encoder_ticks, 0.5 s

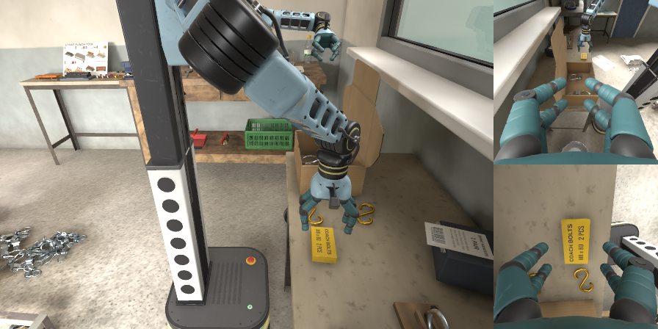R joints 51 74 -96 109 61 -54 -127, 338 -337 880, 0 0 -100, -99 14 0, 77, tips 18 -47 131, 19 46 131, -19 47 131, -19 -46 131. L joints 40 72 -45 81 142 -87 -5, 448 298 1155, -5 -90 -43, -100 5 0, 25, tips 18 21 132, 19 -21 131, -19 -20 131, -19 21 131. Torso joints 868. Base. Camera 186 -855 1327, -4 87 -49, 100 3 -4
2629,2885,961,3290,2746,1429,608,77,18,-47,131,19,46,131,-19,47,131,-19,-46,131,2500,2862,1535,2965,3660,1063,1989,25,18,21,132,19,-21,131,-19,-20,131,-19,21,131,868,0,0,2048

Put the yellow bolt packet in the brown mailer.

2593,2827,946,3210,2725,1478,606,69,19,-43,131,19,42,131,-19,42,131,-19,-42,131,2500,2861,1535,2965,3659,1063,1989,25,18,21,132,19,-21,132,-19,-21,131,-19,21,131,868,0,0,2048
